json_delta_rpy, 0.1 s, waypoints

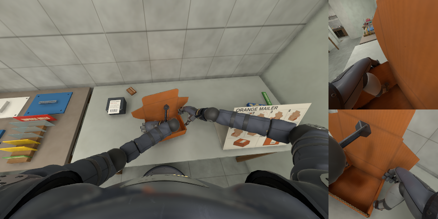R 467 -121 97, -10 31 -95, 92 38 3, 71, tips 17 3 124, 21 89 125, 4 89 125, -12 89 121, -28 91 109. L 443 93 51, 39 18 -90, 17 -98 -12, 43, tips 15 -27 123, 21 -83 125, 4 -87 125, -13 -93 122, -28 -89 109. Base. Head 0 58. Camera 116 0 766, 53 0 -85, 0 -100 0

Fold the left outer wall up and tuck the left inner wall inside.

{"right": {"position": {"x": -2.7, "y": -0.1, "z": -11.2}, "rotation": {"roll": 0.1, "pitch": -0.8, "yaw": -0.8}, "grip": 0.72, "thumb": {"thumb_x": -1.1, "thumb_y": 2.1, "thumb_z": 0.6}, "index": {"index_x": -0.1, "index_y": -0.5, "index_z": 0.0}, "middle": {"middle_x": 0.1, "middle_y": -0.2, "middle_z": 0.9}, "ring": {"ring_x": 0.1, "ring_y": 0.0, "ring_z": -0.2}, "little": {"little_x": -0.1, "little_y": 0.9, "little_z": -0.3}}, "left": {"position": {"x": 2.6, "y": -0.5, "z": -2.6}, "rotation": {"roll": -0.2, "pitch": 0.2, "yaw": 0.4}, "grip": 0.41, "thumb": {"thumb_x": 0.2, "thumb_y": -2.2, "thumb_z": -0.1}, "index": {"index_x": 0.1, "index_y": -0.6, "index_z": 0.1}, "middle": {"middle_x": 0.0, "middle_y": -0.1, "middle_z": -0.1}, "ring": {"ring_x": -0.1, "ring_y": -0.7, "ring_z": 0.0}, "little": {"little_x": 0.2, "little_y": 0.8, "little_z": 0.2}}, "head": {"pan": -0.2, "tilt": 0.0}}
